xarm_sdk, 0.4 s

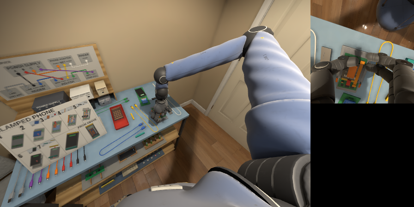R 593 -185 50, 0 -1 -100, -49 87 -1, 17, tips 0 -20 159, 15 18 160, -15 20 160. Base. Head -15 45. Camera 135 -26 695, 68 -17 -71, -25 -97 0
arm.set_servo_cartesian([592.6, -184.9, 50.1, -179.5, -0.1, -150.6])
arm.set_gripper_position(93)
arm.move_thumb(0.0, -20.2, 158.9)
arm.move_index(15.2, 18.5, 159.7)
arm.move_middle(-15.2, 19.6, 160.3)
base.move(0.0, 0.0, 0.0)
head.move(-14.5, 45.2)

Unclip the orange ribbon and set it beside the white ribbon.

arm.set_servo_cartesian([592.8, -184.5, 50.6, -179.5, 0.1, -150.6])
arm.set_gripper_position(36)
arm.move_thumb(0.0, -14.2, 158.9)
arm.move_index(15.2, 14.5, 160.7)
arm.move_middle(-15.2, 14.6, 160.3)
